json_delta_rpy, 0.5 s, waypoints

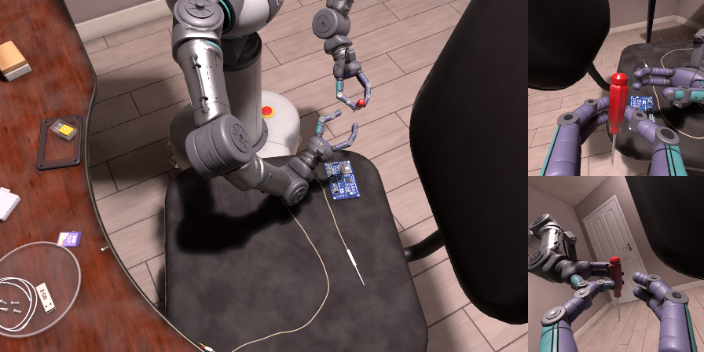R 314 -179 642, 44 80 41, 89 -35 -29, 30, tips 0 -21 95, 8 21 97, -8 21 96. L 330 -128 646, 55 -70 -45, -83 -52 -21, 10, tips 0 11 96, 8 -10 97, -8 -10 97. Camera 337 -774 1344, -17 51 -85, 95 31 0

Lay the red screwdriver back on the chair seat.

{"right": {"position": {"x": 17.3, "y": 31.8, "z": 16.4}, "rotation": {"roll": -0.1, "pitch": 0.5, "yaw": 0.0}, "thumb": {"thumb_x": 0.0, "thumb_y": -0.8, "thumb_z": -0.1}, "index": {"index_x": 0.0, "index_y": -0.2, "index_z": 0.0}, "middle": {"middle_x": 0.0, "middle_y": -0.2, "middle_z": 0.0}}, "left": {"position": {"x": 0.0, "y": 0.1, "z": 0.0}, "grip": 0.00, "thumb": {"thumb_x": 0.0, "thumb_y": -9.4, "thumb_z": -3.9}, "index": {"index_x": 0.0, "index_y": 6.2, "index_z": -2.2}, "middle": {"middle_x": 0.0, "middle_y": 8.7, "middle_z": -3.7}}}
